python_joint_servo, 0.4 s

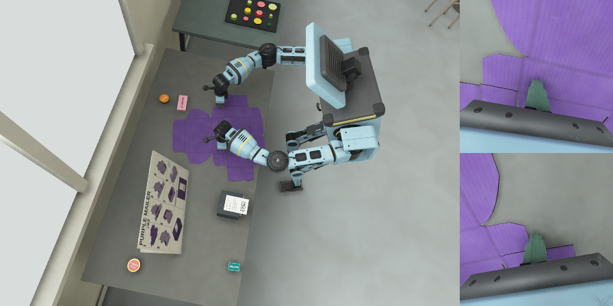R joints 103 19 -82 58 76 -85 37, 640 -172 14, 0 -1 -100, 2 -100 1, 0. L joints 102 12 -79 54 72 -87 42, 636 112 18, 0 1 -100, 2 -100 -1, 0. Torso joints 390. Base. Camera 739 754 1464, -10 -38 -92, -100 3 9
right.servo_j([1.796, 0.339, -1.437, 1.007, 1.325, -1.476, 0.647])
right.gripper.move(0.000)
left.servo_j([1.776, 0.206, -1.371, 0.946, 1.258, -1.521, 0.736])
left.gripper.move(0.000)
torso.move(0.390)
base.move(0.000, 0.000, 0.000)

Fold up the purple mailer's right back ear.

right.servo_j([1.798, 0.328, -1.467, 0.980, 1.344, -1.448, 0.637])
left.servo_j([1.765, 0.195, -1.374, 0.921, 1.253, -1.507, 0.723])
